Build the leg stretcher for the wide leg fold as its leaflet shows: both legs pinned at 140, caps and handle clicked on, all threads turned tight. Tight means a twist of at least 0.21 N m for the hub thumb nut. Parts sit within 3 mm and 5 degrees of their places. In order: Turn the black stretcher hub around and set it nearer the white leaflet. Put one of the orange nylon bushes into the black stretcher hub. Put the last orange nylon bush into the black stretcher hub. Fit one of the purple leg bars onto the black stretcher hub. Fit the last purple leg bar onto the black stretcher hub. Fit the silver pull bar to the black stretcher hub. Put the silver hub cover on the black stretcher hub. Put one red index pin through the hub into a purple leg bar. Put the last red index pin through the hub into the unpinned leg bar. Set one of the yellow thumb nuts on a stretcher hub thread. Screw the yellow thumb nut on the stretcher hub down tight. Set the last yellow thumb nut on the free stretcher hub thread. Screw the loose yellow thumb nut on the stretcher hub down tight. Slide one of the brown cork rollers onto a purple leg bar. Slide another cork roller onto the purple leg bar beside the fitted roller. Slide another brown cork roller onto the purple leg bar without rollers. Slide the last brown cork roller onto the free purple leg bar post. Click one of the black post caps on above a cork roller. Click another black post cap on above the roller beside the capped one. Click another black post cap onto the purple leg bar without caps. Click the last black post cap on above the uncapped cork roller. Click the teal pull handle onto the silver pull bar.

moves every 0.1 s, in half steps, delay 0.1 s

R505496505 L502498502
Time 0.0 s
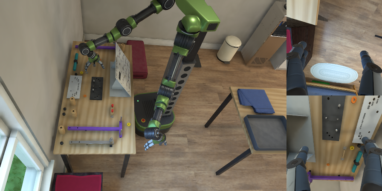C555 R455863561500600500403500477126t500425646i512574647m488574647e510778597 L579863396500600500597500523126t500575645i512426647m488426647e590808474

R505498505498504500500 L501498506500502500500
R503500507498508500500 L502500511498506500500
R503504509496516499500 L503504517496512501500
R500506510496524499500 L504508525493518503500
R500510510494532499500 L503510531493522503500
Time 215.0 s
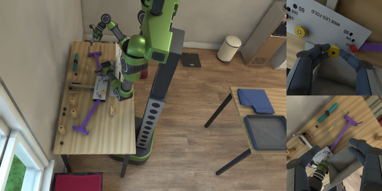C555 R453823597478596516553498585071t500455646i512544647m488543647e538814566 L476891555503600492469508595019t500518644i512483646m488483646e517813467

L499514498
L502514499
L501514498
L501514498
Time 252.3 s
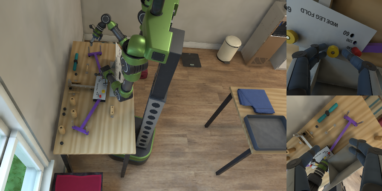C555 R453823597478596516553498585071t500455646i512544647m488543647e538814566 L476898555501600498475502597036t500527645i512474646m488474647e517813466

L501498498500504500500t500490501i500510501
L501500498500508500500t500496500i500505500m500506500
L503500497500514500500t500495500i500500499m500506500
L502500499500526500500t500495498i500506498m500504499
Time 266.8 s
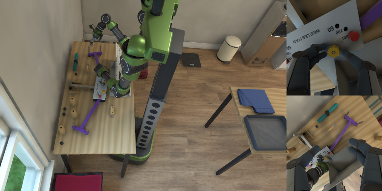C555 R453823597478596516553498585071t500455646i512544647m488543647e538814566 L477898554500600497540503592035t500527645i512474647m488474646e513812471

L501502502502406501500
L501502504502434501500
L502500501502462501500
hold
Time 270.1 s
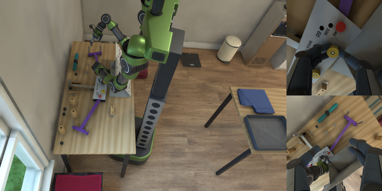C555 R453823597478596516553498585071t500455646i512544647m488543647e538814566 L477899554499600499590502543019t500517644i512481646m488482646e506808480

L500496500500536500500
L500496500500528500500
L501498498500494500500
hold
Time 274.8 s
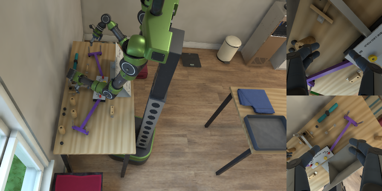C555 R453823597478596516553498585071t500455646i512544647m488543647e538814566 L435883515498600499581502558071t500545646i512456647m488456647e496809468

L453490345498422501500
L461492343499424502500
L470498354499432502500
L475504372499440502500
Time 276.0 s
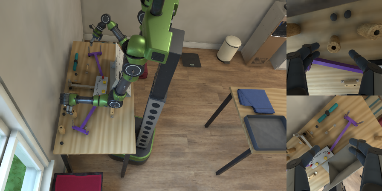C555 R453823597478596516553498585071t500455646i512544647m488543647e538814566 L423886472499600497522503597071t500545646i512456647m488456647e504812453

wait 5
L506516498501498502500t500495500i500505500m500505500
L508534498
L508550498t500495500i500505500
L504554499t500495500i500505500m500505500
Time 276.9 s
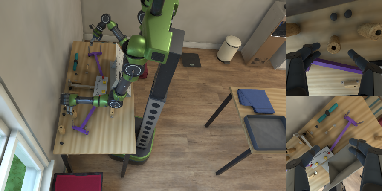C555 R453823597478596516553498585071t500455646i512544647m488543647e538814566 L423888472499600497521503598065t500542646i512459647m488459647e504812453

L502548499t500495500i500505500m500505500
L502536499t500495500i500505500m500505500
L502522499t500495500i500505500m500505500
Lt500495500i500505500m500505500
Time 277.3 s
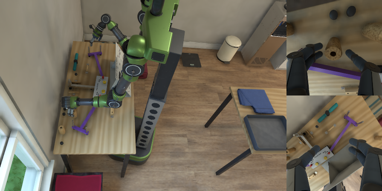C555 R453823597478596516553498585071t500455646i512544647m488543647e538814566 L424896472499600497521503598055t500536646i512465647m488464647e503812453

Lt500495500i500505500m500506500
Lt500495500i500505500m500506500
Lt500495500i500505500m500506500
Lt500495500i500505500m500506500
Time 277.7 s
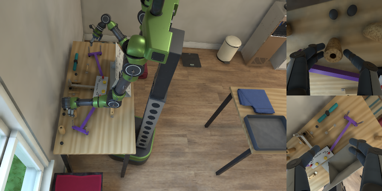C555 R453823597478596516553498585071t500455646i512544647m488543647e538814566 L423897472499600497521503598043t500531646i512470647m488471647e502812453

Lt500495500i500505500m500506500
Lt500499500i500505500m500501500
Lt500493498i500505499m500506498
Lt500479492i500514495m500516494
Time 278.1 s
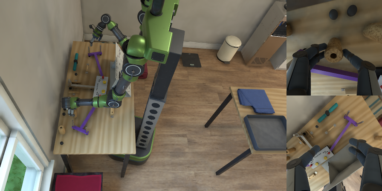C555 R453823597478596516553498585071t500455646i512544647m488543647e538814566 L423897472499600497521503598036t500528646i512475647m488474647e502812453

Lt500468485i500523491m500525490
Lt500466483i500526489m500527489
Lt500467484i500526490m500528489
Lt500468485m500529489
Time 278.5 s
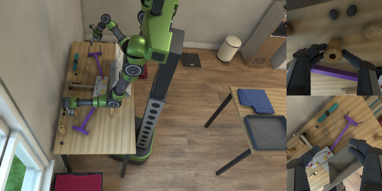C555 R453823597478596516553498585071t500455646i512544647m488543647e538814566 L423897472499600497521503598032t500524644i512475646m488475646e502812453

L502494499
L502486499500498500500
L503472497500494500500
L507452494500488500500
L511430482500478500500
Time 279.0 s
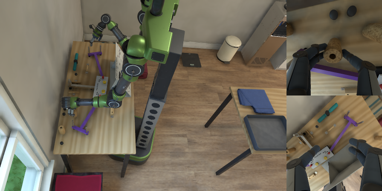C555 R453823597478596516553498585071t500455646i512544647m488543647e538814566 L423895472499600497520503598032t500524644i512475646m488475647e503812453

L519410465500464500500
L529396444498450499500
L540386424498440499500
L548388413498438499500
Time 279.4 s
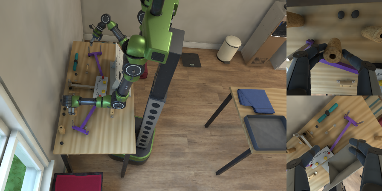C555 R453823597478596516553498585071t500455646i512544647m488543647e538814566 L426883468499600496504504600032t500524644i512475646m488475647e511814452

L547400411498442501500
L544418421498452499500
L534438436498462499500
L526456453498472499500
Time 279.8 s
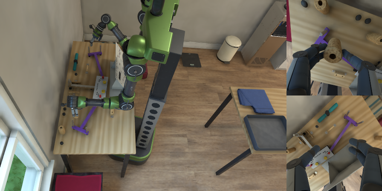C555 R453823597478596516553498585071t500455646i512544647m488543647e538814566 L433867454501600496473504596032t500524644i512475646m488475647e523815452

L518470468498482499500
L511482480498490501500
hold
L505496494500498500500
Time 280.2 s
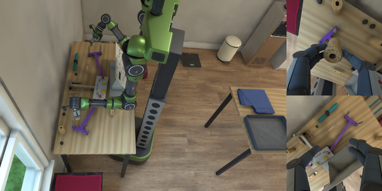C555 R453823597478596516553498585071t500455646i512544647m488543647e538814566 L436861448502600495461505592032t500524644i512475646m488475647e526815452

Lt500469486i500527489
hold
hold
L481498491
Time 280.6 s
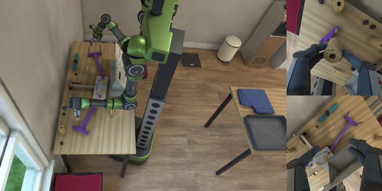C555 R453823597478596516553498585071t500455646i512544647m488543647e538814566 L436861447502600495460505591032t500524644i512475646m488475647e526815452

L462498484498500501500
L448498480
L450500479
L466506485
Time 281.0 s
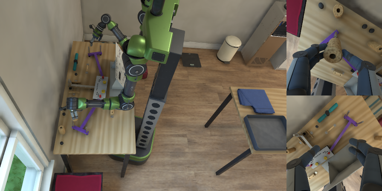C555 R453823597478596516553498585071t500455646i512544647m488543647e538814566 L431861445502600494460506591032t500524644i512475646m488475647e521815451

L483514492
L497518497
L502518499
L502516499
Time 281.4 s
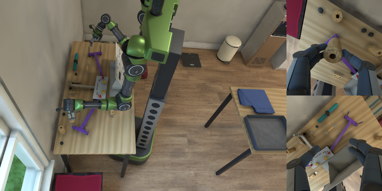C555 R453823597478596516553498585071t500455646i512544647m488543647e538814566 L427863444502600494460506591032t500524644i512475646m488475647e517814450

L502518501
L502524499
L502534499
L502548499
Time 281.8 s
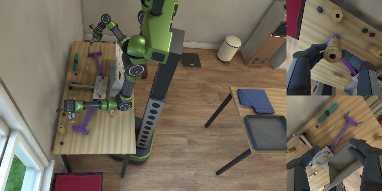C555 R453823597478596516553498585071t500455646i512544647m488543647e538814566 L427866444502600494460506591032t500524644i512475646m488475647e517814450

L502564499
L502576501
L502580501
L502574501
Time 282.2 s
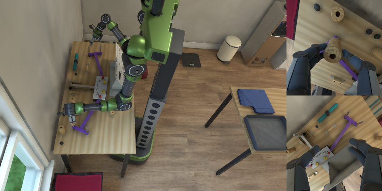C555 R453823597478596516553498585071t500455646i512544647m488543647e538814566 L427876444502600494460506591032t500524644i512475646m488475647e517814450

L502562499
L502544499
L502530499
hold
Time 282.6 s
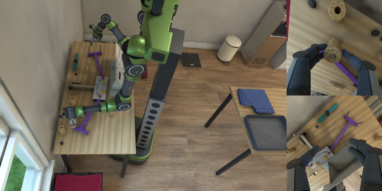C555 R453823597478596516553498585071t500455646i512544647m488543647e538814566 L427886444502600494460506591032t500524644i512475646m488475647e516814450

hold
hold
L502500499
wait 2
L502498499t500484495i500514496m500515496
L502496499t500501500i500501500m500501500
Lt500501500i500499500m500499500
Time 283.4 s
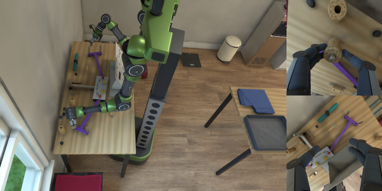C555 R453823597478596516553498585071t500455646i512544647m488543647e538814566 L427888444502600494460506591032t500525644i512475646m488475647e516814450

L502494499t500502500i500497500m500497500
L502488499t500502500i500496500m500496500
L502478499t500508500i500492500m500492500
L502458499t500517501i500484500m500485500
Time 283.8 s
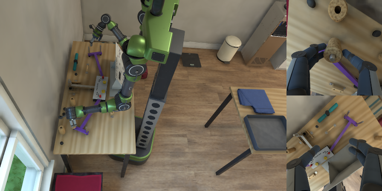C555 R453823597478596516553498585071t500455646i512544647m488543647e538814566 L427887444502600494460506591039t500528645i512472647m488471647e516814450

L504440499500504500500m500486500
L513420494500520500500
L524410489499540498500
L536414481500568500500
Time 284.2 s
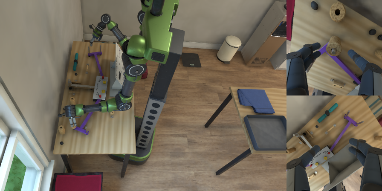C555 R453823597478596516553498585071t500455646i512544647m488543647e538814566 L428879444502600494462506592069t500544646i512458647m488457647e517814450

L536426473497590503500
L507440460487598518500
L470450453476598534500
L444458450467598545500
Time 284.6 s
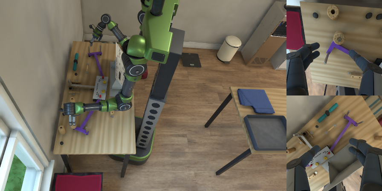C555 R453823597478596516553498585071t500455646i512544647m488543647e538814566 L432867440496600492502508600071t500545646i512457647m488456647e517814450

L436464452459598545500
L444470458450598537500
L454476463448596530500
L466482470449592517500
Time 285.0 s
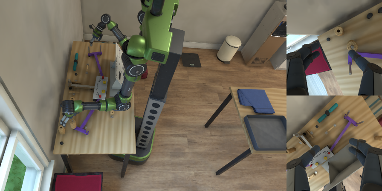C555 R453823597478596516553498585071t500455646i512544647m488543647e538814566 L422861432466592483548533582071t500545646i512457647m488456647e515814450

L476488476450586508500
L487492483452582501500
L492496488455580494500
L500500492457580488500
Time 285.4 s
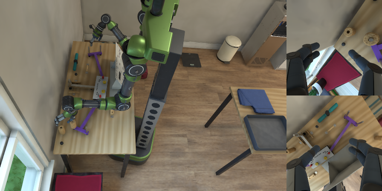C555 R453823597478596516553498585071t500455646i512544647m488543647e538814566 L417858427449584479574554539071t500545646i512457647m488456647e515814450

L505504496459582481500
L513510502461584472500
L519516509463588465500
L528526517464592454500
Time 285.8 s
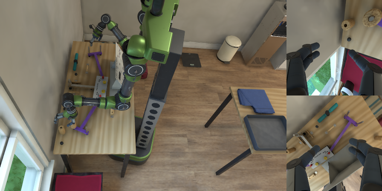C555 R453823597478596516553498585071t500455646i512544647m488543647e538814566 L417859426448584483586551490071t500545646i512457647m488456647e515814451

L532538524468594447500
L536552529475596441500
L527562530480598439500
L493568525485600454500
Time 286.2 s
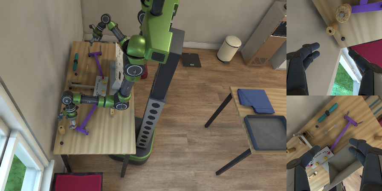C555 R453823597478596516553498585071t500455646i512544647m488543647e538814566 L421864430465593490577522440071t500545646i512457647m488456647e513814451

L455568517488604474500
L432566509493598492500
L429560506496586501500
L441554505497568505500
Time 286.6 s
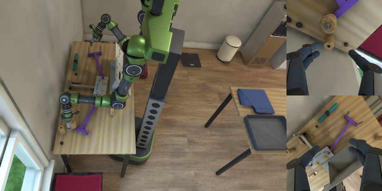C555 R453823597478596516553498585071t500455646i512544647m488543647e538814566 L417875433481598497536504407071t500545646i512457647m488456647e508813452

L455548503499550504500
L471538502499532504500
L484526501501520504500
L492514500
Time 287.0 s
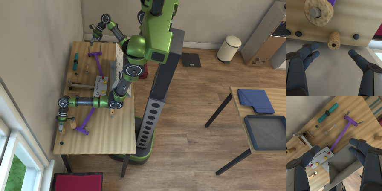C555 R453823597478596516553498585071t500455646i512544647m488543647e538814566 L409884434480598502504503400071t500545646i512457647m488456647e504812452

hold
hold
L500498500
hold
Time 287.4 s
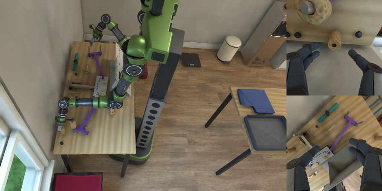C555 R453823597478596516553498585071t500455646i512544647m488543647e538814566 L407886434479598504500504400071t500545646i512457647m488456647e504812452

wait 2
L502516499t500496500i500504500m500504500
L504534501498502501500t500495500i500505500
L504550501t500495500i500505500m500504500
L504554501t500495500i500505500m500505500
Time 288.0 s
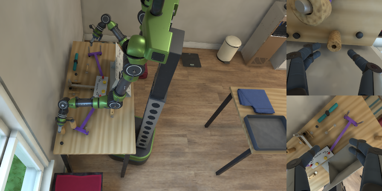C555 R453823597478596516553498585071t500455646i512544647m488543647e538814566 L408889434479598503500503400065t500541646i512460647m488459647e503812452

L502548499500500500500t500495500i500505500m500505500
L502536499t500495500i500505500m500505500
L502520499t500495500i500505500m500505500
L502510499t500495500i500505500m500505500
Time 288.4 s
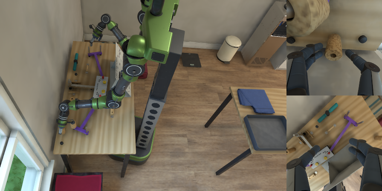C555 R453823597478596516553498585071t500455646i512544647m488543647e538814566 L408896434479598503499503400054t500535646i512465647m488464647e501812452

Lt500495500i500505500m500505500
Lt500495500i500505500m500506500
Lt500495500i500505500m500506500
Lt500495500i500505500m500506500
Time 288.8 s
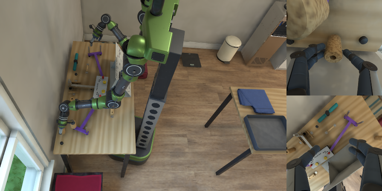C555 R453823597478596516553498585071t500455646i512544647m488543647e538814566 L408897434479598503499503400042t500530646i512471647m488470647e501812451

Lt500495500i500505500m500506500
Lt500499500i500501500m500506500
Lt500493498i500505498m500506498
Lt500480492i500515495m500515495
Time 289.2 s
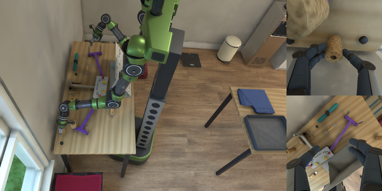C555 R453823597478596516553498585071t500455646i512544647m488543647e538814566 L408897434479598503499503400036t500527646i512473647m488475647e501812451

L502498499t500469486i500524492m500523491
Lt500475490i500519494m500519493
Lt500477491m500520493
Lt500477491i500520494
R503504489500502500500 L502494499t500476490i500521493m500521492
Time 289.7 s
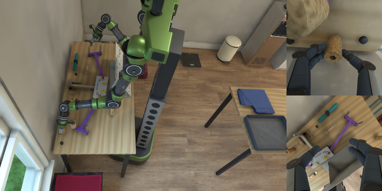C555 R453823597478596516553498585071t500455646i512544647m488543647e538814566 L408897434479598503499503400032t500524644i512475646m488475647e501812451

R502512472499504496500 L502486499t500475490m500522492
R501526446496506495500 L502470499i500522493
R501540416493510492500 L504452499t500474489
R501554389493514490500 L510426499t500473489i500523492m500523491
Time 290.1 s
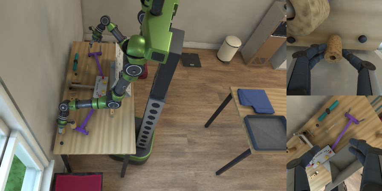C555 R453826592480597515554498584071t500455646i512544647m488543647e539814564 L408895434479598503499503400032t500524644i512475646m488475647e501812451

R500564369490518486500 L518400499500498500500t500473488m500524491
R499572359490518486500 L539380497500494500500t500472488i500524492
R493576354488520487500 L565368494502490499500t500469485i500526490m500527489
R487578354488520487500 L596374493502484499500i500527490
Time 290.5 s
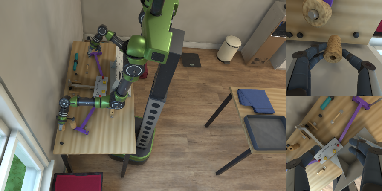C555 R452836572489599512562497578071t500455646i512544647m488543647e546815560 L411879434479598503501503400032t500524644i512475646m488475647e507813452

R481578354485520485500 L624390489502480499500
R470578354485520485500 L637414490502478499500
R459578358484520488500 L634436488502478499500
R447578361484520488500 L618458491502480499500
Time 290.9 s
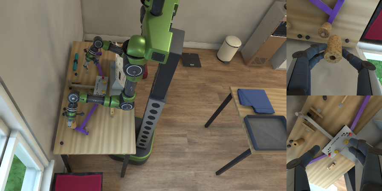C555 R449849549498600507570496571071t500455646i512544647m488543647e547815560 L429862432478598502511504401032t500524644i512475646m488475647e523815452

R434578367484520488500 L593480492502484499500
R423578372484522488500 L567498495
R413578379484522488500 L541510497502494499500
R406578384485522490500 L522512498
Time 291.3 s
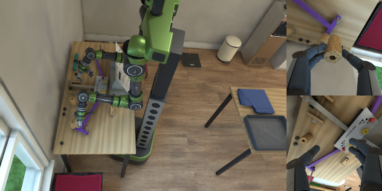C555 R439861528506600499577496563071t500455646i512544647m488543647e535814558 L443859431478598501519505402032t500524644i512475646m488475647e537814453

R403578389483520490500
R408576398483518492500
R418572409486516494500
R434566430488514495500
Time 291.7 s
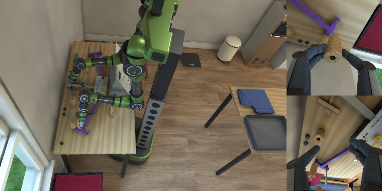C555 R424874510512599489583496555071t500455646i512544647m488543647e517809551 L445861431478598501520506402032t500524644i512475646m488475647e539813453

R450556450491510496500
R468544468493508498500
R480530481
R489518491
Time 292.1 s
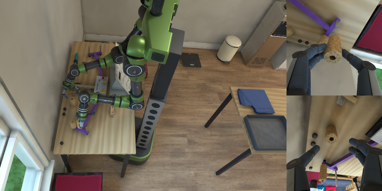C555 R417883501514598484586496550071t500455646i512544647m488543647e503802545 L445861431478598501520506402032t500524644i512475646m488475647e540813453

R495508497
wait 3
Lt500470487m500528489
hold
hold
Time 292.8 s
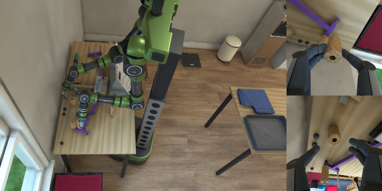C555 R415885500513598484587496550071t500455646i512544647m488543647e500800544 L445861431478598501520506402032t500524644i512475646m488475647e540813453

hold
R503498503
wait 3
L524498505499500498500
L545498510501500496500
L558498512
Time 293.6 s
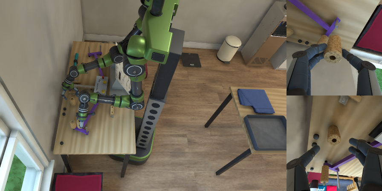C555 R415885500513598484587496550071t500455646i512544647m488543647e500800544 L445861431478598501520506402032t500524644i512475646m488475647e540813453

L556500513501500496500
R502498501 L540506509
L523514506
L509518502
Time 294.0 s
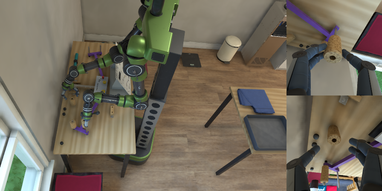C555 R416885500513598484587496550071t500455646i512544647m488543647e500800544 L453861433481598502520506402032t500524644i512475646m488475647e547812453

L502518501
L502518501
L502518501
L504524501
